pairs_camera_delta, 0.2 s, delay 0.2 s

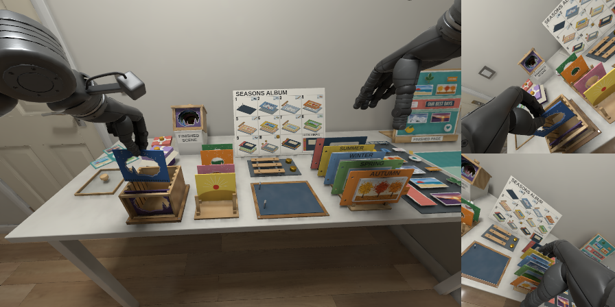R 293 -83 321, 2 84 54, 11 -53 84, 96, tips 15 -12 123, 21 106 124, 4 106 125, -13 107 122, -28 104 102. L -222 -9 382, -5 81 59, -3 58 -81, 0, tips 15 -41 124, 23 -55 125, 7 -54 125, -10 -43 56, -22 -42 51. Base. Camera 415, -2 -84 -54

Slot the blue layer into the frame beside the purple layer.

R: position x=+0 y=+0 z=+0 | L: position x=+2 y=+11 z=+4 rotation rx=+0.4 ry=-2.2 rz=-0.1 thumb thumb_x=+2 thumb_y=-15 thumb_z=-6 index index_x=-1 index_y=+7 index_z=-3 middle middle_x=-1 middle_y=+8 middle_z=-4 ring ring_x=+0 ring_y=+0 ring_z=+0 little little_x=+0 little_y=+0 little_z=+0 | base forward=+0 left=+0 turn_left=+0.0
